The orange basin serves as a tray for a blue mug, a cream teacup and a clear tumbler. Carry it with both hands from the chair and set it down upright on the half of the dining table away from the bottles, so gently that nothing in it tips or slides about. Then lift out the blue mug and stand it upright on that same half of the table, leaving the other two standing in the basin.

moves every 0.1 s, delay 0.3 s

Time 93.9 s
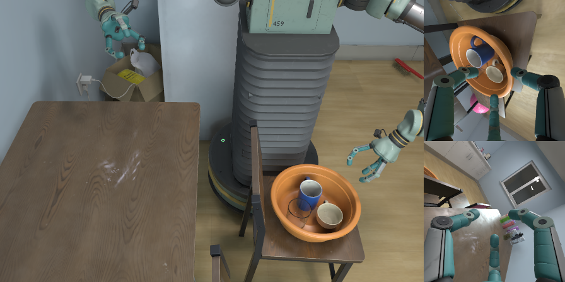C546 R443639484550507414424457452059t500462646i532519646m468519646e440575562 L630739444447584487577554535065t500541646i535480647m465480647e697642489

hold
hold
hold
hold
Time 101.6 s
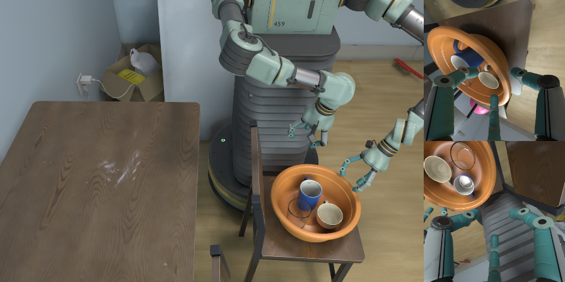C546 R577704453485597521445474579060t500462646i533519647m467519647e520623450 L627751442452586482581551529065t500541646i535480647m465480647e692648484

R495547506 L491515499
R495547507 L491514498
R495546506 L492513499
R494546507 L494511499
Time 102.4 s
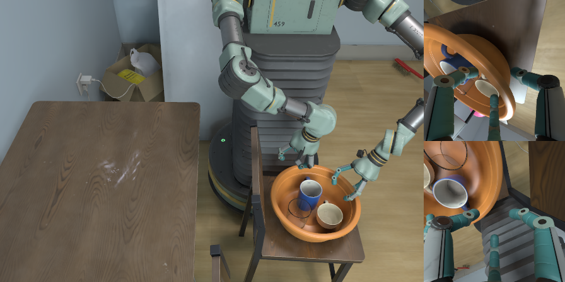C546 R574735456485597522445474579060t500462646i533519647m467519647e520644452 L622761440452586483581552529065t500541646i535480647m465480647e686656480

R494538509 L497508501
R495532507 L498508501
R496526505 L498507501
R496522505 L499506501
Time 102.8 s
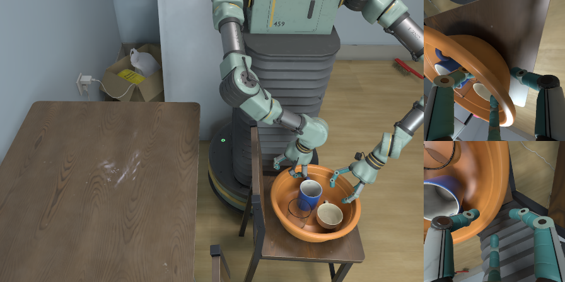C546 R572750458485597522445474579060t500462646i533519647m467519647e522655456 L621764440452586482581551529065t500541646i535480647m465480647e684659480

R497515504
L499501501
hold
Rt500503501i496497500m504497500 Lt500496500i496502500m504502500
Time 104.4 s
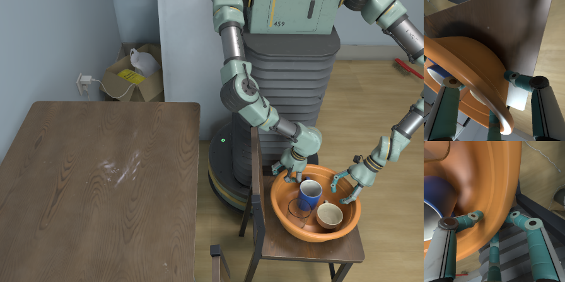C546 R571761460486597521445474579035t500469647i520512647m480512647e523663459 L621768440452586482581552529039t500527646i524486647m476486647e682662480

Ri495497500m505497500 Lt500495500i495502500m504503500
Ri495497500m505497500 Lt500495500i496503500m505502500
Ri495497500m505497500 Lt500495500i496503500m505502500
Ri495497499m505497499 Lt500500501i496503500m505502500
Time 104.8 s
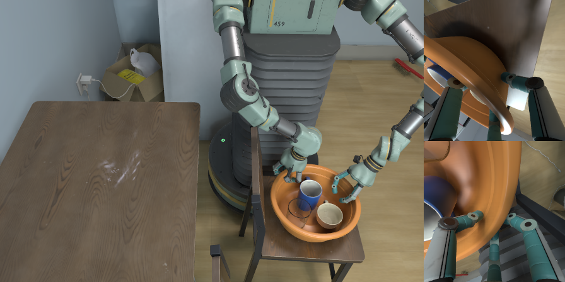C546 R571761460486597521445474579027t500469647i514508647m486508647e523663459 L621768440452586482581552529028t500521646i519489647m480489647e682662480

Ri494497499m506497499 Lt500501500i495503500m504503500
Rt500500499i494496499m506497499 Li495503500m504503500
R500499500m505497499 Li495503500m505503500
Rt500508498i493495496m507495496 Li495503500m505503500
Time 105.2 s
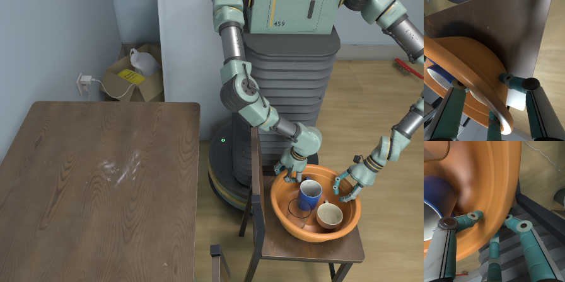C546 R571761460486597521445474579020t500469647i510506647m490506647e523663459 L621768440452586482581551529019t500518647i514492647m485491647e682662480

Ri493495495m507495495 Li495503500m505503500
Li494503499m505503499
Rt500507498 Li495503499m505504499
L499499502t500494497i493505495m507505495
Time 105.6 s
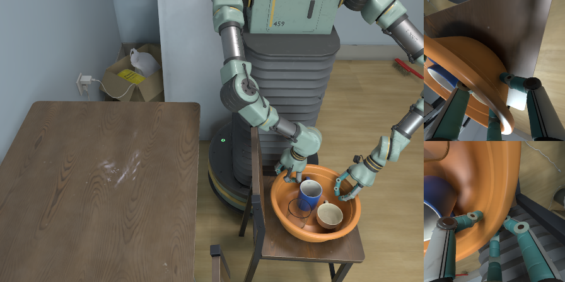C546 R571761460486597521445474579015t500469647i507505647m494505647e523663459 L621767440452586482581551529012t500520647i509494647m490494647e682662480

Lt500483491i480512484m520512485
Lt500473485i470518472m530517473
Lt500472483i468517469m532517470
Li469515471m531515472
Li469514472
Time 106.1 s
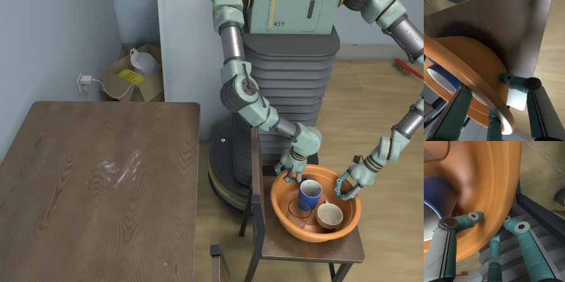C546 R571761460486597521445475579014t500470647i506505647m494505646e523663459 L621768440452586483581551529004t500518646i505498646m494498645e682662480

hold
hold
R500494501 L499493502
R501489501 L500487502
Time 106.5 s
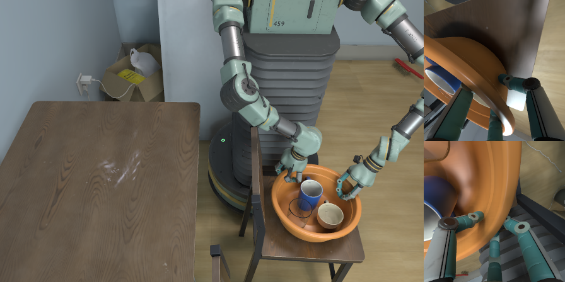C546 R571761460486597521445475579014t500470647i506505646m494505646e523663459 L621768440453587483582549530001t500516645i505501644m495501644e681661479

R503482501 L502480502e511489504
R503477501 L502474502e513484503
R502476501 L501472502e512483502
R501478501 L501472502
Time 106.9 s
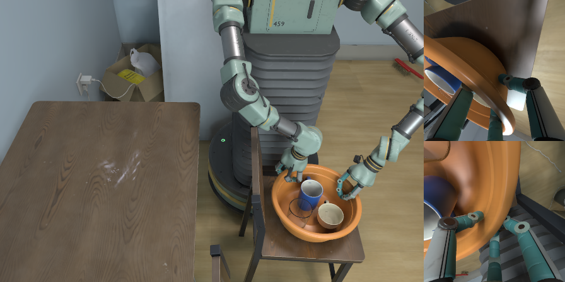C546 R571760460486597521444475579014t500470647i506504646m494504646e523663459 L621767440454587484582549530002t500516645i504502644m495502644e682661479

R500485501 L500479502
hold
hold
hold
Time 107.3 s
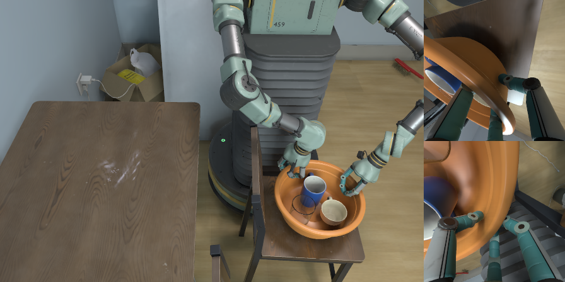C546 R573753460486597521444475579014t500469647i506504646m494504646e522658457 L623761440454587484582549531002t500516645i504502644m495502644e685655479

R499492501 L498487501
R499484502 L498479501e510498510
R499472502 L498467501
R498462502500501500500 L497457502497501503500
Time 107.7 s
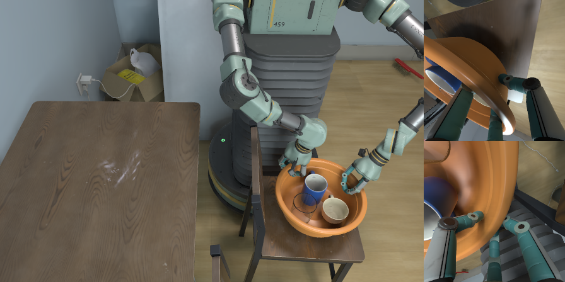C546 R573752460486597521444475579014t500469647i506504646m494504646e522657456 L623759440454587484582549531002t500516645i504502644m495502644e686654479

R497451503 L496446502497502503500
R496443504500502501500 L495438501
R496436505501503501500 L494431501497503503500e518464509
R496432505501503501500 L494428500498503503500e517461509
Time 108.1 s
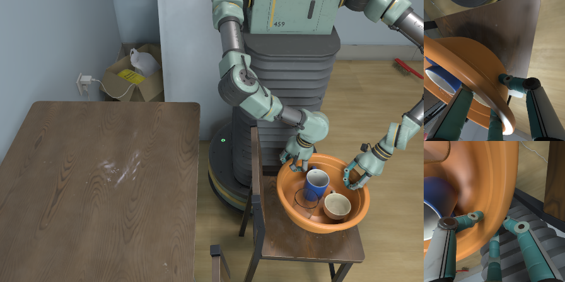C546 R573743460486597521445475579014t500469647i506504646m494504646e521653455 L623751440454587484582549531002t500516645i504502644m495502644e689651481

R497430506501504500500 L494426500498504503500
R497430506500504500500 L494425500498505503500
R496430507500504500500 L493425499497505503500
R494431507501505501500 L490426499497506503500
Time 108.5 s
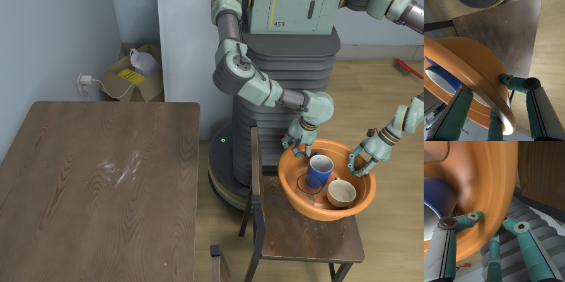C546 R572724462486597521447475581014t500469647i506504646m494504646e516640451 L622731440453587485582549529002t500516645i504502644m495502644e695640484

R489432507501505501500 L485427498497506503500e505469503
R483434508501506501500 L478429498498507503500e499468498
R474438508501506500500 L469434497498507503500
R465444509501506500500 L460440498498507503500
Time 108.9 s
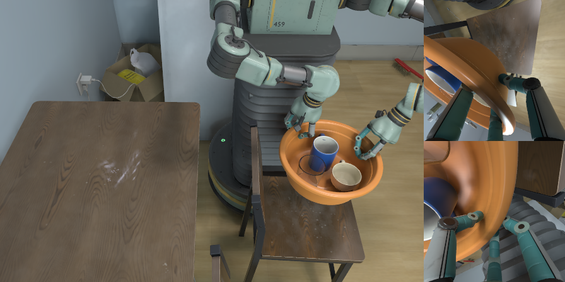C546 R571702463488597522450475583014t500469647i506504646m494504646e512625450 L620709440453587487583549525002t500516645i504502644m495502644e698629486

R456454508501506500500 L450449498498507503500
R449463509501506501500 L443458497498507503500
R443473508501507501500 L437468497498508503500e461488461
R440482508501507501500 L433477496498508503500e455489459
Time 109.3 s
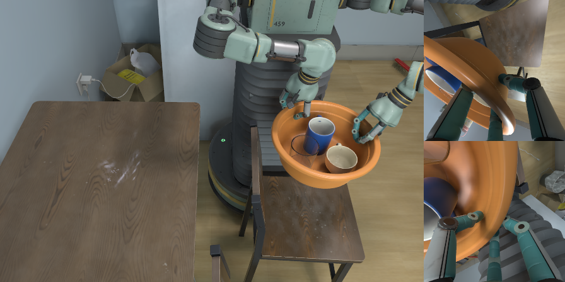C546 R564683465489597523456475586014t500469647i506504646m494504646e503612451 L611690439452587490585549520002t500516645i504502644m495502644e696618483

R438490508500507501500 L431485496498508504500e450494459
R438496508500507501500 L430490496498508504500
R438498508500507501500 L430493496498507504500
R438499507501506500500 L430495497498507504500
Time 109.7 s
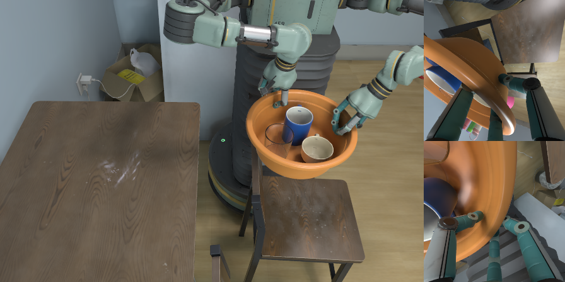C546 R546674468491597524462475589014t500469647i506504646m494504646e485605457 L591682438452588494586548514002t500516645i504502644m495502644e684613471

R438500507501506500500 L430495497498507504500
R437500507501506501500 L431495497498507504500
R438500507500506501500 L431495497498507504500e441506478
R438500506500505501500 L431495497498506504500
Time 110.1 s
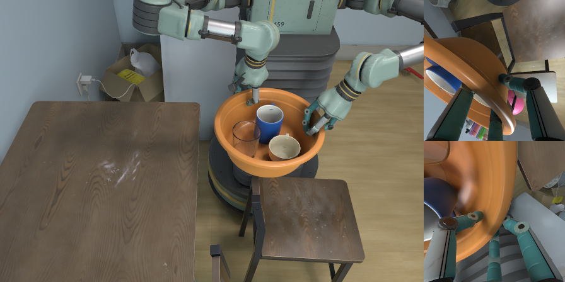C546 R526674470493597524469475592014t500469647i506504646m494504646e465604467 L569681437452587498587548508002t500516645i504502644m495502644e666611459

R438500506500505501500 L431495498498506504500
R438499506500505501500 L431495498498505505500
R438499506501505501500 L432495499498505505500
R437499505 L432495499498504505500
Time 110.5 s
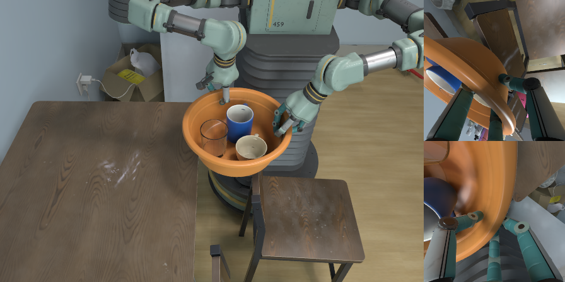C546 R506674472494597525474475593014t500469647i506504646m494504646e448605482 L547681436452588501588548502002t500516645i504502644m495502644e645612451

R437500505501503501500 L432495499498504504500
R436499505 L432495500499503504500
R435499505500502501500 L432494501499503504500
R435499504 L432495502
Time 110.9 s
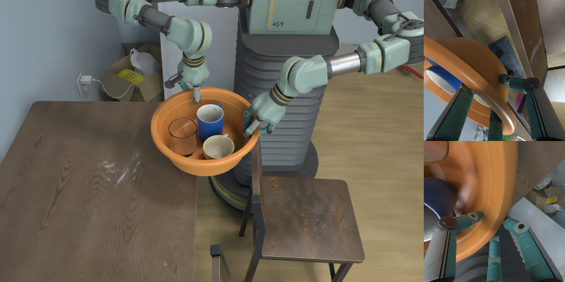C546 R486675473496597525479474594014t500469647i506504646m494504646e435608500 L525682436452588503588548498002t500516645i504502644m495502644e624614448

R436501504 L434496502
R440504504 L439499502498501505500
R451511504 L450506502
R463517503 L462514502
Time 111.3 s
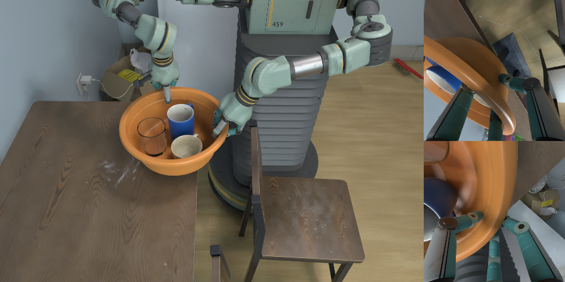C546 R464675475496597525481475595014t500469647i506504646m494504646e428612516 L503682436452588504588548496002t500516645i504502644m495502644e602617450

R478521502 L477518501
R489520501 L488517500
R497518501 L496514500
R500515501 L500511501
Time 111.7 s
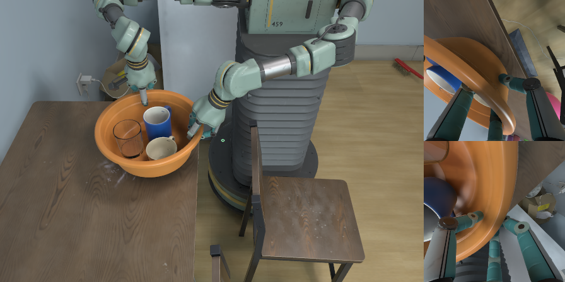C546 R448679476496597525481475595014t500469647i506504646m494504646e425617526 L487686437452588504588548495002t500517646i504502644m495502644e583622457

R501509502 L501506501
R501504502
L501498501
hold
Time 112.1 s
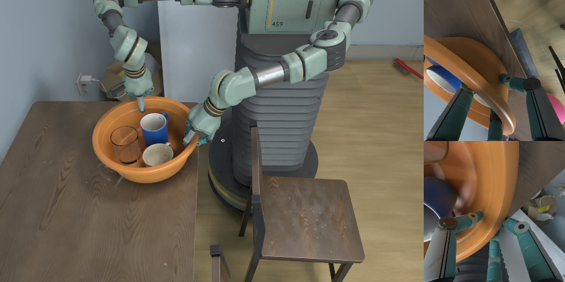C546 R446686475496597525481474595014t500469647i506504646m494504646e425619526 L485692437452587503587548495002t500517645i504502644m495502644e579627459

hold
Rt500506498i497498497m503497497 L500500501t500477486i474511477m526511478
Rt500500499i509504500m491504500 Lt500494495i494499493m505499493
Rt500494500i522512501m478512501 Lt500515500i521484502m480485502
Rt500492501i526514501m474514501 Lt500523501i526481503m473481503
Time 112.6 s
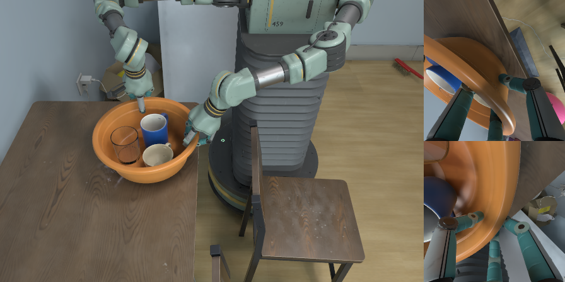C546 R447686475496597525481475595014t500470646i506504646m494504646e425619526 L485693437451587503587549495002t500517645i504502644m495502644e579628459

Rt500492501 Lt500525502i533478504m468478504
Rt500496501 Lt500513501i520488502m482488502
Rt500499500 Lt500503500i509495500m493495500
Lt500499500i501500500
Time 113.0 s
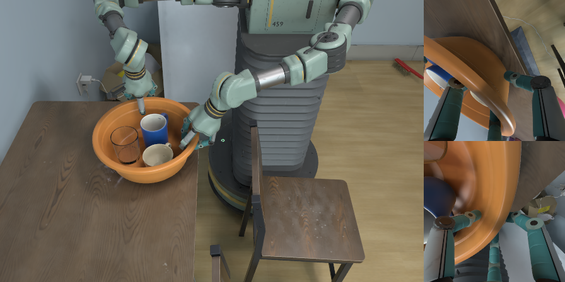C546 R446687476496597525481474595048t500464646i526515647m474515647e425619526 L484693437449586503586551495040t500533646i522488646m477488646e580629459

hold
hold
hold
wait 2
R502498500 L503498502
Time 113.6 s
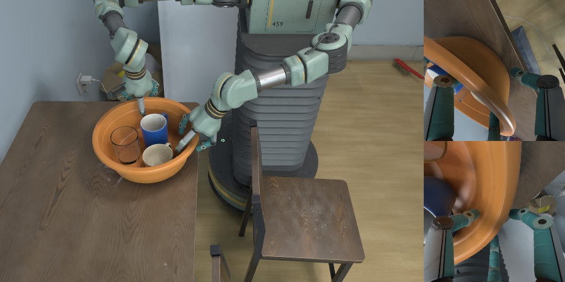C546 R446687476496597525481474595060t500462647i533519647m467519647e425619526 L484693437449586503586551495064t500540646i535480647m465480646e580629458

hold
hold
R502498501
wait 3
R501490500 L502490502
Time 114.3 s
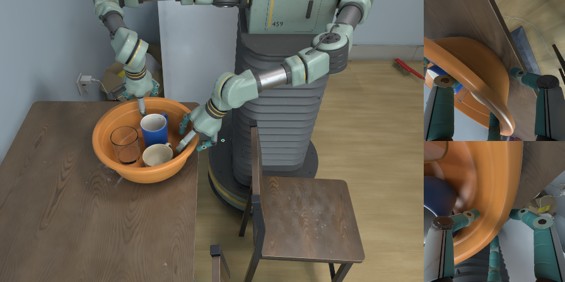C546 R447687475496597525481474595060t500462647i533519647m467519647e425619526 L485693437449586503586551495064t500540646i535480647m465480646e581629458

R501481498 L503482501
R502472496 L506473501
R503468494499501500500t500496500i504502500m497502500 L510469501
R509469490497503500500t500488500i511506500m489506500 L516463501
R515472485494506500500t500483500i515509500m485509500 L521456500
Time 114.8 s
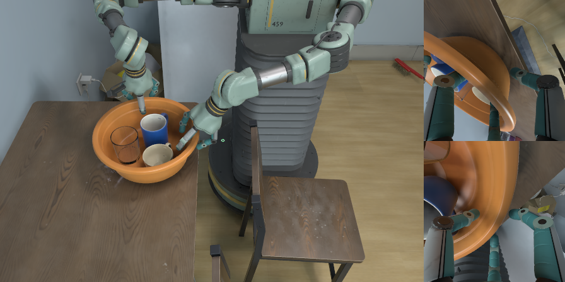C546 R447684475496597525481474595060t500462647i533519647m467519647e425619526 L485690437449586503586551495064t500540646i535480647m465480646e581628458

R521479479490510500500 L526450498
R524484475487514500500 L529447496
R524489472484516500500 L530450493
R522491471483516500500 L528455491
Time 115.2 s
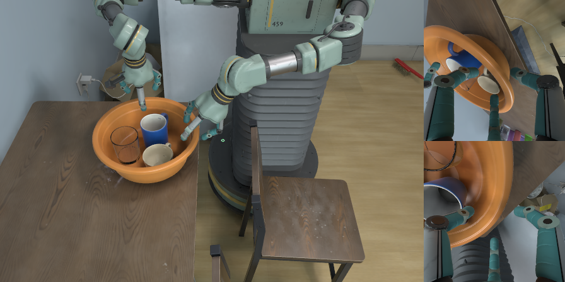C546 R450675471496598522484478596086t500448647i544525647m456525647e425616524 L489678437449586503586551495064t500540646i535480647m465480646e586620455

R518495471483516500500i501500500 L524465490
R513498472483516500500 L519473490
R508502475484515500500 L512484494
R504506479486513500500
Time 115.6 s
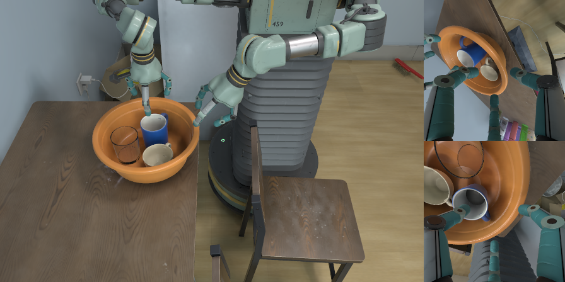C546 R457671461498600505501495600095t500444647i548528647m452528647e426614521 L498663434448586503585552495064t500540646i535480647m465480646e596609453

R501510486489510500500 L503496500
R500511492492508500500
R500508497495505500500
hold
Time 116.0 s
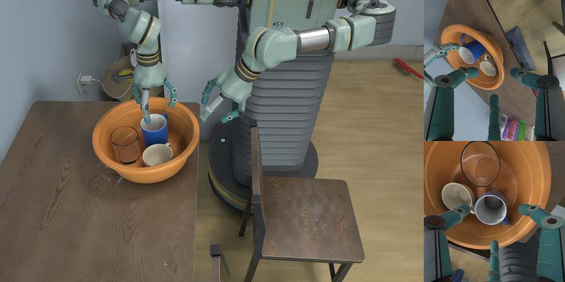C546 R459673452497599489517511598095t500444647i548528647m452528647e426615520 L502658432449586503586552495064t500540646i535480647m465480646e599605452

hold
R501499501
hold
hold
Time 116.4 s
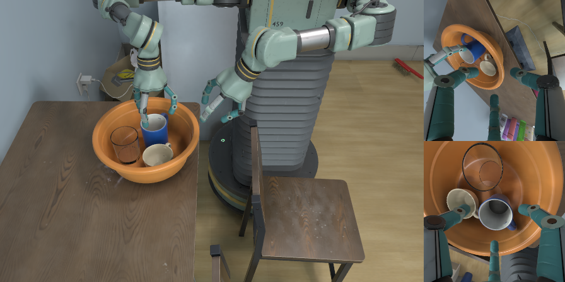C546 R459675451497599483523517596095t500444647i548528647m452528647e426617521 L502658432449586503586551495064t500540646i535480647m465480646e600605452

hold
R501507501
R500515500499499500500
R500524500
R500526500
R501526501
R501523501
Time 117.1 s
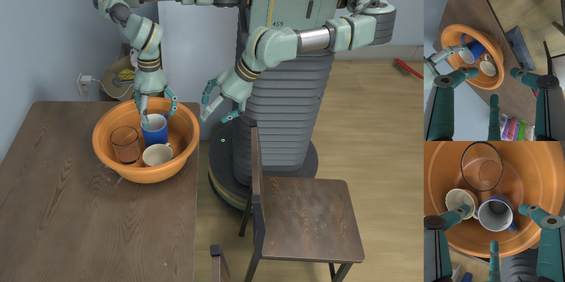C546 R459677451497599483523517596095t500444647i548528647m452528647e426617521 L502658432449586503586551495064t500540646i535480647m465480646e600605452

R501515501
hold
hold
Rt500504500i496498500m503498500
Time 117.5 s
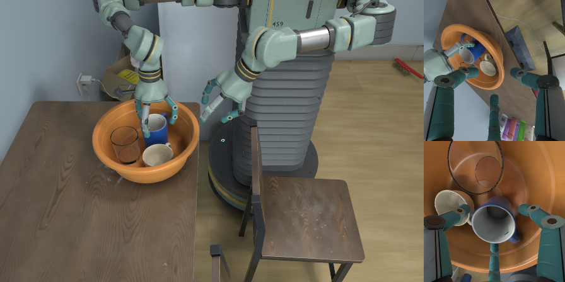C546 R459686450497598483522517596095t500444647i548528647m452528647e426620521 L502658432449586503586551495064t500540646i535480647m465480646e600605452

Rt500505500m504497500
Rt500504500i496498500
Rt500503500i496498500m504497500
Rt500504500i496497500m504498500
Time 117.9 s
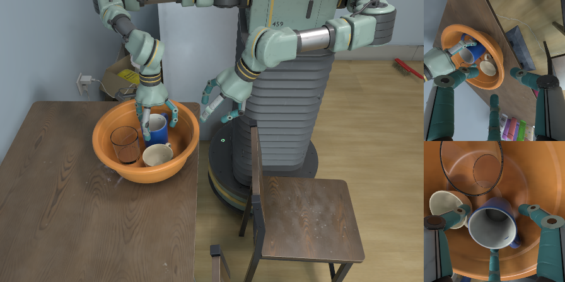C546 R458688450497598483522518596095t500445647i548528647m452528647e426620521 L502658432449586503586551495064t500540646i535480647m465480646e600605452

Rt500504500i496497500m504498500
Rt500505500i496497500m504498500
Rt500505500i496498500m504498500
Rt500500499i495498500m504498500
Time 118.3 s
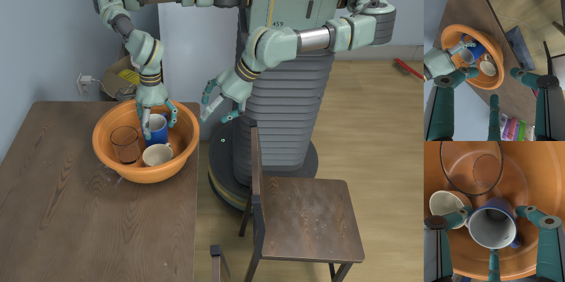C546 R458688450497598483522518596083t500450647i543525647m457525647e426620521 L502658432449586503586551495064t500540646i535480647m465480646e600605452

Rt500499500i495498500m500499500
Rt500504499m504497499
Rt500512499i489494498m512493498
Rt500518497i482490495m520489495
Rt500518497i481488495m521488495
